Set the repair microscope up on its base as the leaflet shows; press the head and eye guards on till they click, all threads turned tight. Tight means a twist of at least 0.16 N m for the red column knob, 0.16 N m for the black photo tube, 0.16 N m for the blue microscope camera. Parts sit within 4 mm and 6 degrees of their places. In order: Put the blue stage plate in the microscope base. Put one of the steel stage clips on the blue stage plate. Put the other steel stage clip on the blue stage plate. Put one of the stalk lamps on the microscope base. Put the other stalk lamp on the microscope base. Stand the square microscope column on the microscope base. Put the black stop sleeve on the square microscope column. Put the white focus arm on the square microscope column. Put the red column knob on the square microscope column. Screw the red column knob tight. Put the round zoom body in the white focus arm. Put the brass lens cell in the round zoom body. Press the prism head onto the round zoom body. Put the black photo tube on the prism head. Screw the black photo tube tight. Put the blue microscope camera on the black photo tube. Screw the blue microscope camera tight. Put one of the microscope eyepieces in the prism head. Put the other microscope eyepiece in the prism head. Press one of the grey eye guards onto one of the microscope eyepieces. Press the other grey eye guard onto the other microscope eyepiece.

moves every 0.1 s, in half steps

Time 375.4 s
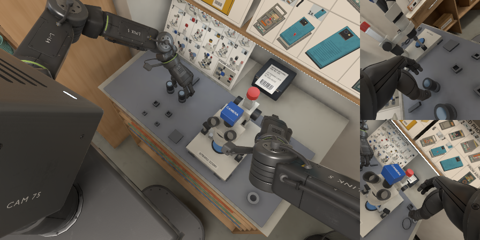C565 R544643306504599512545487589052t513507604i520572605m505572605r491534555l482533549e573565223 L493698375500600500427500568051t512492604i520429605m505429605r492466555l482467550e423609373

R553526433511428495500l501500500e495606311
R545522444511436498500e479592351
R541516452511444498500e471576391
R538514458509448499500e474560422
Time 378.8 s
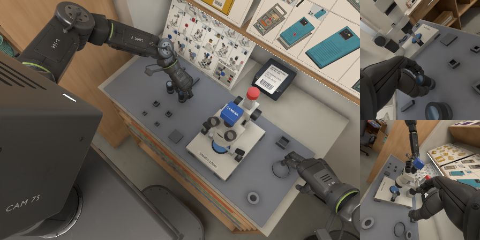C565 R562652284488596524460474588052t513507604i520572605m505572605r491534555l482533550e566591185 L493706375500600500426500567030t512483604i520440605m505440605r492466555l482467550e425615372

Lt500497500i500505500m501505500
Lt500497500i500505500m501505500
Lt500496500i499505500m500502500
Li499502499m500502499
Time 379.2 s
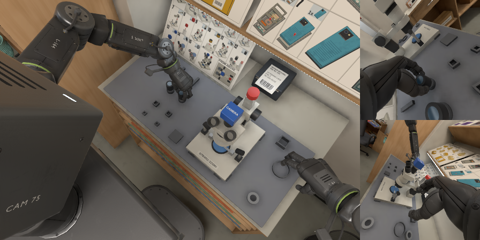C565 R562652284488596524460474588052t513507604i520572605m505572605r491534555l482533550e566591185 L493706375500600500426500567026t512482604i520444606m505443606r492466555l482467550e425615372

Lt501488498i499505499m499505498r500500498l500500498
Lt502480494i499508497m500509496
Lt502482495m500508497r500500497l501500498
Lt502482495i499510497m500510497l501500498
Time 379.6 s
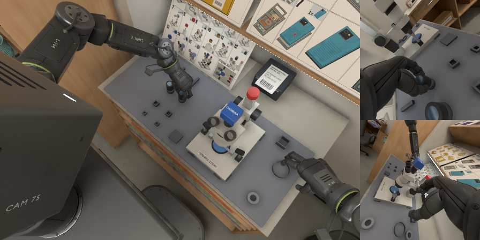C565 R562652284488596524460474588052t513507604i520572605m505572605r491534555l482533550e566591185 L493706375500600500426500567023t513479604i520444605m505443605r492466553l482467548e425615372

Lt501486497i499508498m500508498r500500498
Lr500500498l500500498
L499496498r500500498l500500498
L499490498m499508497r500500498
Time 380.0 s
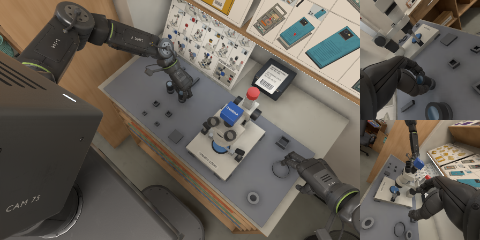C565 R562652284488596524460474588052t513507604i520572605m505572605r491534555l482533550e566591185 L493706375500600500426500567023t513480604i521444605m506444605r492466551l482467546e425614372

L499482498
L497474499t501485496r500500498l500499498
L496468486502504499500
L494460471508510498500
